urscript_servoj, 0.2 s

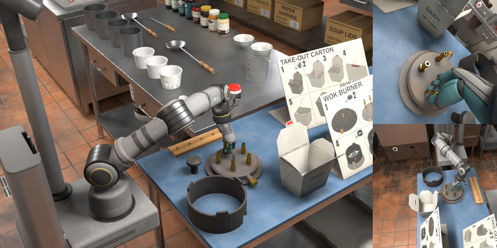R joints -149 -54 -119 84 -60 82 138, 532 37 941, 6 37 -93, -16 -91 -37, 9, tips 16 28 104, 20 47 105, 6 53 105. Torso joints 576. Base. Camera -234 -1020 1906, 42 72 -55, 85 -53 -5
servoj([-2.5946, -0.9502, -2.0721, 1.4657, -1.0410, 1.4303, 2.4159])
rq_move(225)
set_thumb([0.016, 0.028, 0.104])
set_index([0.020, 0.047, 0.105])
set_middle([0.006, 0.053, 0.105])
set_torso([0.576])
set_base([0.000, 0.000, 0.0000])

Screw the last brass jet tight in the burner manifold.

servoj([-2.5838, -0.9496, -2.0647, 1.4774, -1.0393, 1.4195, 2.4021])
rq_move(220)
set_index([0.020, 0.048, 0.105])
set_middle([0.006, 0.055, 0.105])
set_base([0.000, 0.000, 0.0001])
